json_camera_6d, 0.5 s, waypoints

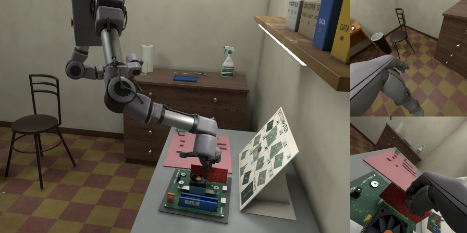R 125 208 1202, 11 84 53, 20 -54 82, 5, tips 13 43 120, 22 62 126, 5 63 126, -12 43 56, -28 40 51. L -254 -150 1856, 32 82 48, 87 -5 -50, 96, tips 15 12 123, 26 -105 124, 5 -106 125, -16 -106 122, -40 -102 103. Base. Camera 713, 4 -92 -38
{"right": {"position": [0.125, 0.208, 1.202], "rotation": [-0.974, -0.016, 0.225, 0.198, -0.542, 0.817], "gripper": 0.005, "thumb": [0.013, 0.043, 0.120], "index": [0.022, 0.062, 0.126], "middle": [0.005, 0.063, 0.126], "ring": [-0.012, 0.043, 0.056], "little": [-0.028, 0.040, 0.051]}, "left": {"position": [-0.254, -0.150, 1.856], "rotation": [0.381, -0.577, 0.722, 0.866, -0.051, -0.498], "gripper": 0.096, "thumb": [0.015, 0.012, 0.123], "index": [0.026, -0.105, 0.124], "middle": [0.005, -0.106, 0.125], "ring": [-0.016, -0.106, 0.122], "little": [-0.040, -0.102, 0.103]}, "base": [0.000, 0.000, 0.000]}

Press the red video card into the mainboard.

{"right": {"position": [0.116, 0.223, 1.204], "rotation": [-0.975, -0.027, 0.220, 0.200, -0.530, 0.824], "gripper": 0.000, "thumb": [0.022, 0.081, 0.095], "index": [0.020, 0.032, 0.112], "middle": [0.005, 0.033, 0.109], "ring": [-0.012, 0.042, 0.056], "little": [-0.028, 0.040, 0.051]}, "left": {"position": [-0.257, -0.150, 1.856], "rotation": [0.382, -0.576, 0.723, 0.866, -0.049, -0.497], "gripper": 0.096, "thumb": [0.015, 0.012, 0.123], "index": [0.026, -0.105, 0.124], "middle": [0.005, -0.106, 0.125], "ring": [-0.016, -0.106, 0.122], "little": [-0.040, -0.102, 0.103]}, "base": [0.000, 0.000, 0.000]}
